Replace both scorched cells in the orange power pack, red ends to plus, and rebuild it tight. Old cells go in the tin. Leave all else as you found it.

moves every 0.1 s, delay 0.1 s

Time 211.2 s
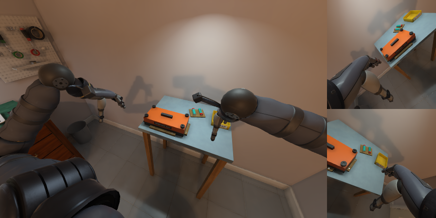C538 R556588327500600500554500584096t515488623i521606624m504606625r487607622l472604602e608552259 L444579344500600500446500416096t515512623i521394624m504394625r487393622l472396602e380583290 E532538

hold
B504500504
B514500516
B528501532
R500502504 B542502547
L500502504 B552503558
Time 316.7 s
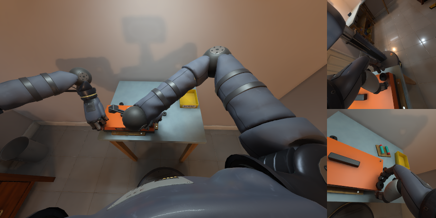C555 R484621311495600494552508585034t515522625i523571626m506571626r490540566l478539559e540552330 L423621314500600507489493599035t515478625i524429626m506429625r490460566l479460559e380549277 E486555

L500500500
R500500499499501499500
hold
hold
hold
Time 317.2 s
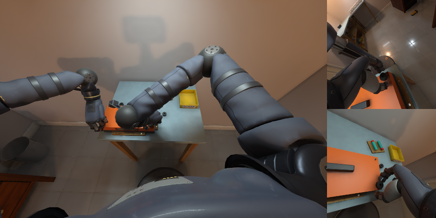C555 R484621311496600493558508581034t515522625i523571626m506571626r490540566l478539559e539552330 L423621314499600508495492600035t515478625i524429626m506429625r490460566l479460559e381548278 E486555

hold
R501500501
hold
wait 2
Rt500506500i500494500m500495500 Lt500494500i500506500m501505500
hold
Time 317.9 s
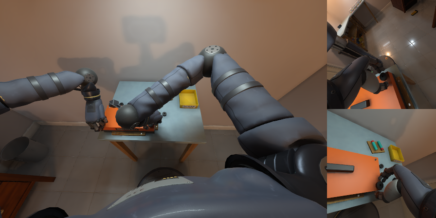C555 R484621311496600493557508581032t515523625i523570626m506570626r490540566l478539559e539552330 L423621314499600508495492600032t515477625i524430626m506430625r490460566l479460559e381548278 E486555

Rt500505500i500494500m500494500 Lt500495500i500506500m500505500
R500500500500499500500t500505500i500494500m500494500 Lt500495500i500506500m500505500
Rt500505500i500494500m500494500 Lt499500500i500506500m500505500
Rt500501499i500498499m500499499 L500500500500499500500t500501500i500507500m500505500
Rt501509497i499495498m500496498r500500499l501500499 Lt500497499i500503499m500501499
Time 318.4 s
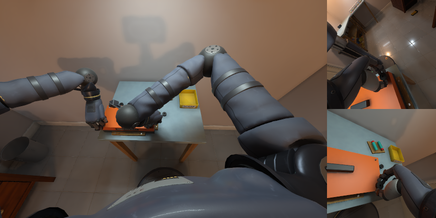C555 R484621312496600493557508582020t515528625i524564626m506563626r490540566l478539559e539552330 L423621314499600507495492600021t515474625i524438626m507437626r490460566l479460559e380548278 E486555

R500501499500499500500t501517495i499491497m500493496r500500497l501500497 L500500500500499500500t501488497i499505498m500503498r500500499
R500500500500497500500t502521493i498488496m499490495 L500500501500497500500t501480495i498508497m499506497r500500497l500500497
R500500500500494500500m499490496r500500497l501500497 L500500500500494500500t502476492i498512496m499509496
R500500500500487500500t502520493i498488496r500500497l501501497 L500500499501487500500t502478493m499510496r500500497
R500499500500477500500r500500497e511487502 L501500499500477500500t503478493i498513496r500500497l501499498
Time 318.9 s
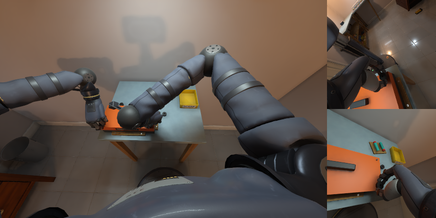C555 R484621311496600493548508588017t516531624i524563625m505562625r490540561l479539555e540551330 L423621314498600508484492598018t514471624i524439626m506438625r490460563l479460556e379549276 E486555

R500499500500462500500r500500497l500500498 L501499500500462500500r500500497l501499498e488502484
R500499500500449501500r500501497l500500498e531481501 L501499500500449500500i497511496r500500497l500499498
R500499500500443501500 L501500500501443500500t503481494i498510496m500508497r500500497l500500498
R499500500500442500500e546480499 L501500501501443500500t503483495i498509497l500500498
R499500499500442500500t501520493r499501498l500501499 L500499501500443500500t503484495i498508497m500507497r500499497l500499498
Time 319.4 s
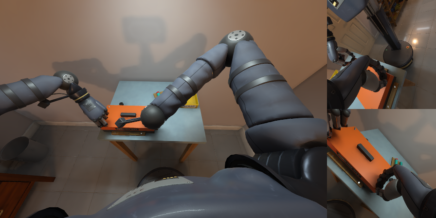C555 R484621311503600493460508591016t516531624i524562625m505562625r491541558l479540553e557540330 L423621314492600504413492548018t514471624i524440626m506438625r490460559l479459553e370550262 E486555

R500500499500443500500e544482493 L500499501500443500500l500499498e482496460
R500500499499445500500 L500500501501445500500t503483495i498510497m500508497
R500500499499448500500r500502499l500501499e514470490 L499500501501448500500t503480494i498511497m500509497r500499499
R500500499499460501500 L499499501501460499500t504479493i498512496m500510496
R500500499500475501500 L499499500501475499500t504478493r499498499
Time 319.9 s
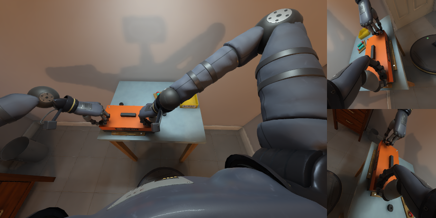C555 R484620311508600499403508521016t516531624i524563625m505562625r490543556l478541551e570527326 L423620314493600497410492457018t515470624i524439626m507437625r490458556l478458551e363548245 E486555

R500500499500484500500 L500500500500483500500e499495493
R500500499499486500500 L500500500500485500500
R500500499499486499500 L500499500500486500500t503482495i498510497m499509497
R500500499500486499500e477474492 L499499500500486500500t502485495i498509497m499507497
R500500500501486500500 L499500500500486500500
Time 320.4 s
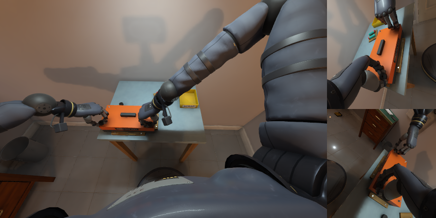C555 R484620311508600500401508493016t516531624i524562625m505562625r490543556l478541551e561515322 L423620314495600495426493433018t515471624i524439626m507437625r490457556l478458551e362547241 E486555

R500500500500486501500t500520493 L500500500500486501500t503484495m499508497
R499500499500480500500e532547515 L500500500499481501500t503482494i498512496m499509496
R500500499500472500500e536566516 L499500500499473501500t503480494m500510496
R500499499500467500500e526567512 L499500500500467500500t503482494
R500499499500464500500e509557508 L499499500500464500500t502485496i499510497m500507498
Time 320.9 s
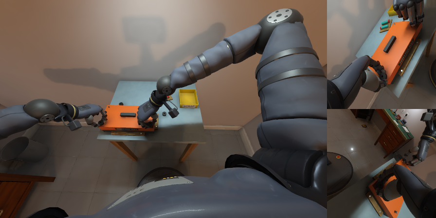C555 R484620311507600504413508452016t515530624i524562625m505562625r490543556l478541551e572538327 L423620314497600493460492409018t515470624i524439626m507437625r490457556l478458551e361547239 E486555

R500500500500461500500 L499500499500460500500
R501500500500457500500 L499500499500457500500m499508497
R501500499500452500500 L499500499500452500500t503484495
R501500499500446500500e461508505 L499500499499446500500t503482494i497511496m499510496
R501500500501443500500 L499500499499442500500t503484495m500509496
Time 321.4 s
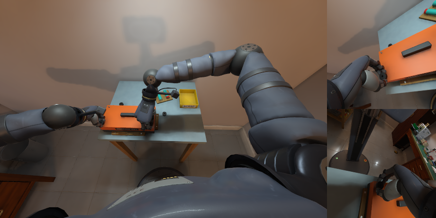C555 R484620311501600507478507403016t515530624i524562625m505562625r490543556l478541551e561551330 L423620314504600493542492410018t515470624i525439626m506437625r490457556l478458551e365550252 E486555

R501500500501442499500e455499501 L499500499500442500500t503482494m500510496
R501499500501442499500 L499500498500442501500t503479493i498512495
R501500500501442500500e460494497 L499500498499442501500t503478493m499510496e523508539
R500500500500457500500 L500499498499457501500t503481494i498511496m499509496
R500499499500480499500 L500499499500480500500t503479493
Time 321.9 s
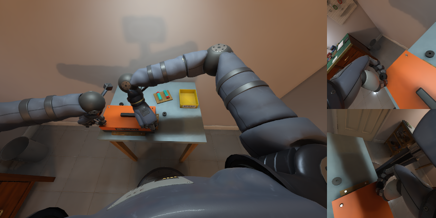C555 R484620311494600505570508429016t515531624i524562625m505562625r490543556l478541551e541550330 L423620314507600499599492486017t515471624i525439625m506438625r490457556l478458551e377554273 E486555

R500499499501495499500 L500499499500495500500t503481494m500509497
Lt503479493i497512496m500510496
Rt501519494 Lt502485496i498509498m500507498
Rt500509498i499495499m500496499 L500500499500501500500t501493499i499504499m499503499
R500500499500502500500t500499500i500501500m500501500 L500500499500502500500t500501500i500500499m499500500
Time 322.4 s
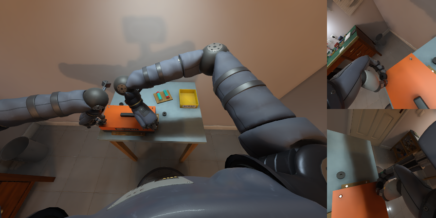C555 R484620311495600505573507432017t515530624i524562625m505562625r490543556l478541551e540550330 L423620314507600499599493490018t516471625i525439626m506437625r490457556l478458551e377554274 E486555

R500500499500507500500t500499500i500502500m500502500 L500500499500507499500t500501500i500499500m500499500
R500500499500515501500t500498500i500503500m500503500 L500500499500515499500t500502500i500498500m500497500
R500500499500530501500t500497500i500503500m500504500e518503503 L500500499500529500500t500503500i500497500m500496500
R500500500500546500500t500494500i500507500m500507500r500498502l500499501 L500500500500545500500t500507499i500491499m500493499r500501502l500501502
R500500500500555500500t500494500r500499504l500499503e539501503 L501499500500556500500t500504500m500495500r500501504l501503503e477491461
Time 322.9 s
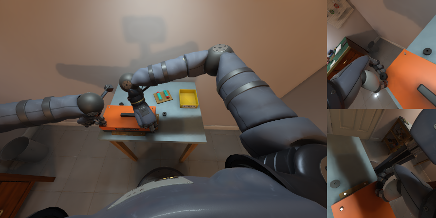C555 R484621311497600507536508407027t515525624i524568626m505568625r490542556l478541551e548552331 L423621314507600495586492449029t516476625i525433625m506432625r490457556l478459551e372552266 E486555

R500500500500558500500t500497500i499504500m501503500r500497504l501497504 L501499500500559500500i499495500r501503505l501502505
R500499500500558500500m501501500r500499506l501499505 L501499500501558499500m500499500r500501506
R499499500500556500500r500500504e527502498 L500499500501555499500m500499500r500500504e484494453
R499499500500551501500r500500504l500500502 L500499500501551500500r500499503l500500502
R501500500500545502500l500500502e527477494 L500499501501545499500t499500500r500500502e495490475
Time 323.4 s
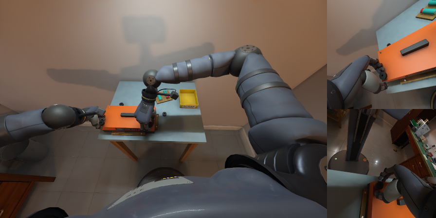C555 R484621311506600506439508421034t515522624i524572626m506571625r490541564l479539557e570551329 L423621314499600491500491400035t516478625i524428625m506429625r490459564l479461557e363549244 E486555

R501500500500541501500r500500502e516464494 L500500500500541499500l500500502
R500499501500538500500l500500502 L500499501501538499500r500501501
R499499500500533500500r500500501e502470495 L499499500501533499500l500500502
R500499500500530500500 L500499500500530500500r500500501
R500500499500529500500e502491498 L500500500500530500500
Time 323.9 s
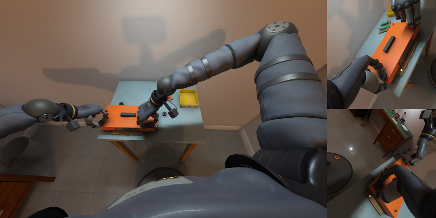C555 R484620311508600502403508477034t515522624i523572626m506571625r490540566l478539559e573533327 L423620314495600494438492422035t515478625i524428625m506429625r490460566l478461560e362546240 E486555

R500501499499531500500e512518501 L501500500500532500500e501507507
R501501501500535500500 L501500500500535500500
R501500502501538500500 L501501500500537500500
R499499502501541500500 L500500500500540500500
R498499501500547500500 L499500499500547500500
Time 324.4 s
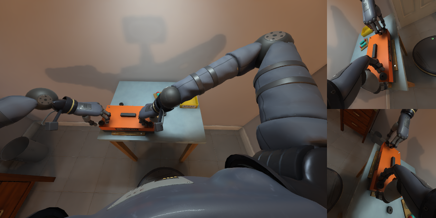C555 R484621311508600497409508541034t515522624i523572626m506571625r490540566l478539559e576544327 L423621314492600498403492476035t515478625i524428625m506429625r490460566l478461560e364549248 E486555

R499500501500552500500 L500500499500552500500e512503535
R500500501500556500500 L500500500500556500500
R500500501500558500500e450518506 L500500500500558500500e519500542
R500500500501559500500e446514503 L500500499500559500500
R501500499501559499500e447505500 L499500499500559500500
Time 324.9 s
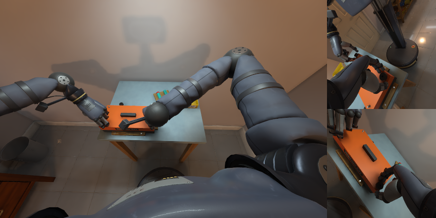C555 R484620311500600492488508599034t515522624i523572626m506571625r490540566l478539560e555555331 L423620314495600506430492571035t515478625i524428625m506429625r490460566l478461560e373550267 E486555

R501501499500559498500e451492498 L499500500500559500500
R500500499500554499500e458479495 L499500500500553501500e512498517
R500500499500533499500e475482496 L499500500500532501500e510497513
L500500500500511501500
R501500499
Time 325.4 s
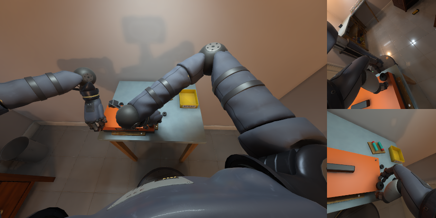C555 R484620311495600494557508582034t515522624i523572626m506571625r490540566l478539560e539549330 L423620314500600508495492600035t515478625i524428625m506429625r490460566l478461560e380549277 E486555

hold
Rt500505500i500494500m500495500 Lt500494500i500505500m500505500
hold
Ri500494500m500495500 Lt500494500i500506500m500505500
Rt500504500i500494500m500495500 Lt500494500i500506500m500505500
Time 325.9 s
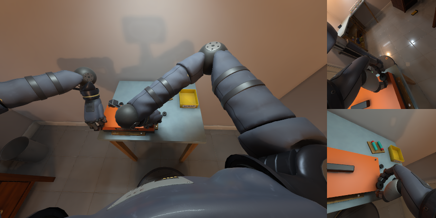C555 R484620311495600494557508582024t515527624i524566626m506566625r490540566l478539560e539549330 L423620314500600508495492600025t515473625i524434626m506434625r490460566l478461560e380549277 E486555

Rt500504500i500494500m500495500 Lt500499500i500506500m500505500
Rt500504500i500499500m500500499 L500500500t500500499i500506500m500505500
R500500499500499500500t500503499i500496499m500498499 L500500500500499500500m500500499
Rt501511497i499492498m500494498r500500498l501500498 L500500500t501488497i499504498m500504498r500500499l501500499
R500500500500499500500t502518494i498488496m499489496r500500497 L500500500500499500500t502479495i499506497m500507497r500500497l501500497
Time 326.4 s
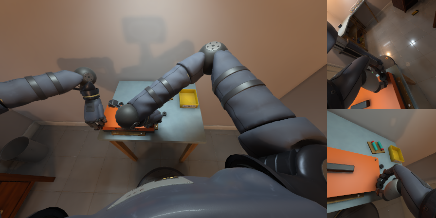C555 R484620311496600494556508582019t515530624i524563626m507564625r490540565l479539559e539549330 L423620314500600508494492600019t515472624i524439626m506437625r490460566l478461560e380549277 E486555

R500500500500497500500l501501497 L500500500500497500500t502478494i498508497m500509497
R500500500500494500500r500500497 L500500500500494500500t501483495i499507498m500507497r500500497l501500497
R500499499500486500500t501518494r500500497l501500498 L500500499500486500500m499508497r500500497
R500499500500475500500r500500497l500500498 L501499499500475500500r500500497l501500498
R499499500500460500500t501518494r500500497l500500498e521483502 L501499499501460500500t502483495r500500497l500500498e486500483
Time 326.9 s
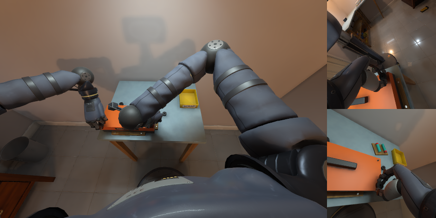C555 R484620311497600493537508593017t515530624i524562626m506563625r490540561l479540555e541547330 L423620314498600507472493596017t514470624i524439625m506437625r490460561l479461556e378550275 E486555

R499499500500449500500t501519493i498489496l500500498 L501499500501448500500t503481494i498508497m500510496r500500497l500500498
R500499499500443500500r500501497l500501498e540480500 L501499500500443500500l500500498
R500498499499442500500 L500499500500443500500t503478493i498509497m500511496r500499498l500499498
R500498499499442500500e549482495 L500499500500443500500i498510497e482497460
R500498499500443501500t501519494r499501499l500501499 L500498500501443500500r499499498l500499499
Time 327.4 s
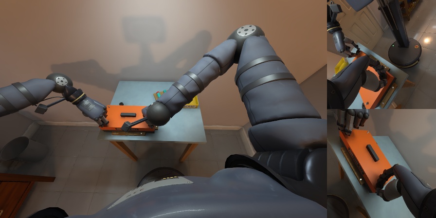C555 R484620311506600493440509580017t515530624i524562625m505563625r491541557l479541552e562537329 L423620314492600501404492527017t515469624i524439625m507436625r491459558l479460552e368550257 E486555

R500498499500445501500e530477490 L500498500501445500500m499512495r499499499l500499499
R500499499499449500500 L499499500501449500500
R500498499499462500500r500501499l500500499 L499498500501461500500
R500498499500477501500e492475493 L499498500501476500500i498511496r500498499l500499499e497495487
R500499499500484501500 L500499500501484500500
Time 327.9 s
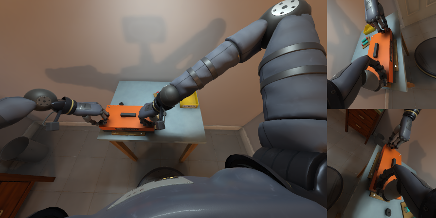C555 R484620311508600499401508513017t515530624i524562625m505563625r490542556l478542551e568524325 L423620314494600496414492450017t515469624i524439626m506436626r490458556l478458551e363548243 E486555

R500499499499486500500 L500499500500486500500
R500498499499486499500e477472491 L499498500500486501500
R500498500500486500500e479476491 L499498500500486501500
R500499500501486500500 L499499500500486500500
R499499500501486500500 L499499500500486500500
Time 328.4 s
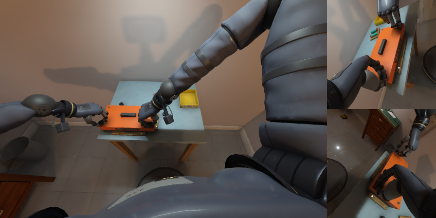C555 R484620311508600501401508487017t515530624i524562625m505563625r490543556l478541551e560514321 L423620314495600494430493429017t515469624i524439626m506436625r490457556l478458551e362547240 E486555

R499499499500480500500e536552517 L500499500500480501500
R501498499499471500500t500519493r500501500e539570517 L500499500500471501500
R502498499500465500500e525569512 L500499500500466501500
R502499499500462500500e508553507 L500499499500463500500
R501499499500459500500 L500500499500459500500
